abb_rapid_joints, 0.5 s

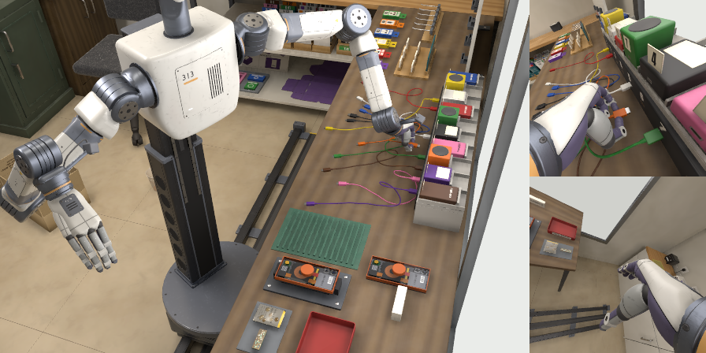R joints -15 59 57 126 75 -101 9, 360 -479 371, 0 0 -100, 100 0 0, 96, tips 15 -12 123, 21 106 124, 4 106 125, -13 107 122, -28 104 102. L joints 70 72 -119 89 40 -69 170, 408 620 25, 30 19 -94, 45 -89 -3, 4, tips 18 -33 106, 18 -60 108, 6 -44 65, -10 -43 57, -22 -41 52. Torso joints 788. Base. Camera 1218 -695 1237, -58 47 -66, 67 74 -6
T_ROB_R: MoveAbsJ [-14.6,59.1,56.7,126.0,75.3,-101.5,9.2], vmax, fine, tool0;
T_ROB_R: g_MoveTo 96.0;
T_ROB_R: Set_thumb [15.0,-12.0,123.1];
T_ROB_R: Set_index [21.1,105.6,124.2];
T_ROB_R: Set_middle [4.0,106.3,125.3];
T_ROB_R: Set_ring [-12.5,106.7,121.6];
T_ROB_R: Set_little [-28.1,104.4,102.2];
T_ROB_L: MoveAbsJ [70.1,72.4,-119.4,88.9,40.2,-69.2,170.1], vmax, fine, tool0;
T_ROB_L: g_MoveTo 4.1;
T_ROB_L: Set_thumb [17.8,-32.8,106.0];
T_ROB_L: Set_index [18.1,-59.5,107.9];
T_ROB_L: Set_middle [6.3,-44.2,64.9];
T_ROB_L: Set_ring [-9.9,-42.9,57.2];
T_ROB_L: Set_little [-21.8,-41.4,52.0];
Set_torso [788.4];
Set_base [0.0,0.0,0.0];

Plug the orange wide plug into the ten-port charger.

T_ROB_R: MoveAbsJ [-14.5,59.2,56.9,126.0,75.5,-101.7,9.3], vmax, fine, tool0;
T_ROB_L: MoveAbsJ [68.2,69.5,-115.0,82.8,43.7,-70.1,168.2], vmax, fine, tool0;
T_ROB_L: g_MoveTo 0.4;
T_ROB_L: Set_thumb [17.8,-35.8,105.0];
T_ROB_L: Set_index [19.1,-54.5,104.9];
T_ROB_L: Set_middle [6.3,-45.2,62.8];
T_ROB_L: Set_ring [-10.1,-43.3,56.4];
T_ROB_L: Set_little [-21.8,-41.4,51.0];
Set_torso [786.8];
